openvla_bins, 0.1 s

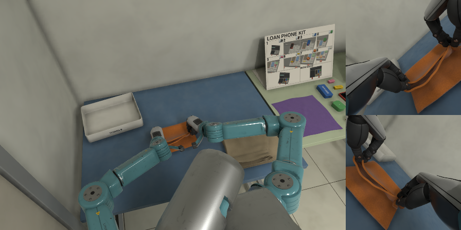R 86 75 1150, -9 44 89, -46 -81 36, 0, tips 15 36 125, 21 53 126, 5 49 126. L -65 120 1125, -2 43 90, 28 87 -40, 0, tips 15 -39 125, 21 -49 125, 4 -50 126. Base. Camera 1781, -6 -66 -75

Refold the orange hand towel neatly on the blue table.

129 132 128 127 128 128 0 128 128 128 128 128 128 128 128 128 129 132 129 128 128 128 0 128 128 128 128 128 128 128 128 128 128 128 128
